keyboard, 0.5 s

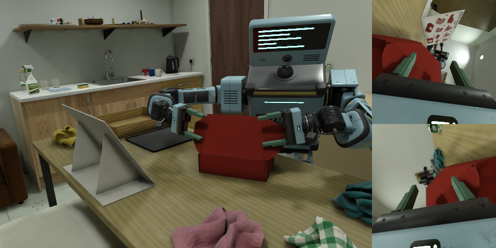R 34 302 1027, 76 19 -62, -14 98 13, 79. L 242 300 927, -97 18 19, -17 -98 3, 81. Base. Camera 475, -2 27 96, 100 6 0

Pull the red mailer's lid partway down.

R> d9 f32 w21 k12 q18 j11 z2 L> d12 f32 w20 k16 e17 j2 z2
